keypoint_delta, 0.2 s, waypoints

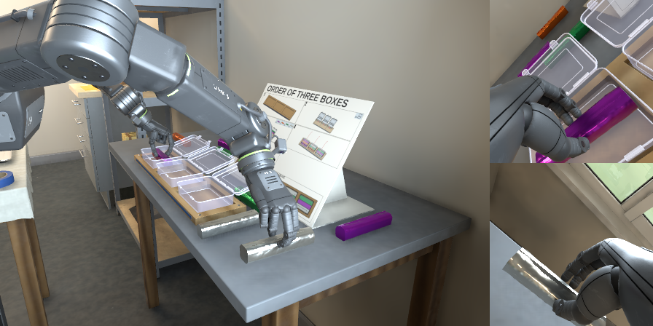R 56 320 558, 0 100 0, 50 0 -86, 22, tips 13 20 104, 20 55 105, 5 55 105, -8 34 48, -18 34 44. L -272 350 1151, -1 100 0, -87 -1 -49, 23, tips 12 -20 105, 20 -56 105, 4 -56 106, -9 -36 47, -18 -35 43. Base. Camera 391, 0 32 95, 100 1 0

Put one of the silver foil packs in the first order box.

R450471585504499486502499521t502515496i499493498m500493497r500500499l500500500 L500498500495500498505500503t500504500i500497500m500498499r501501500l501501501 B499500500
